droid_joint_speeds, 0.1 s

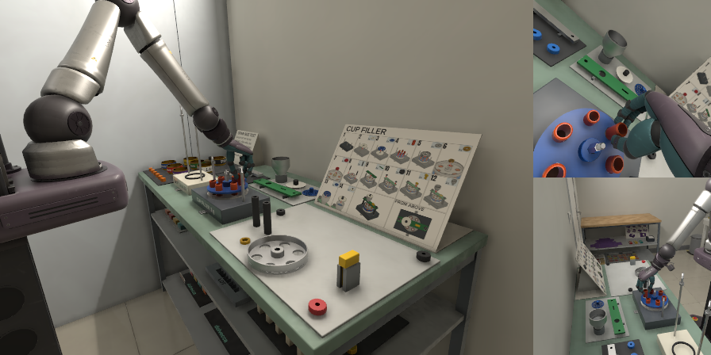R joints -29 39 -26 114 -31 -7 53, 554 54 114, 1 0 -100, 99 -12 0, 16, tips 15 31 125, 23 62 125, 6 62 125, -10 43 56, -22 42 51. Torso joints 687. Base. Camera -37 -737 382, 64 71 -28, 73 -68 -5

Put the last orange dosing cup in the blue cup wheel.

[-0.08, 0.16, -0.11, 0.00, -0.02, -0.15, 0.11, 0.99, 0.000, 0.000, 0.000, 0.000, 0.000, 0.000, 0.000, 0.000, 0.000, 0.000, 0.000, 0.000, 0.000, 0.000, 0.000, -0.001, 0.000, 0.000, 0.00]
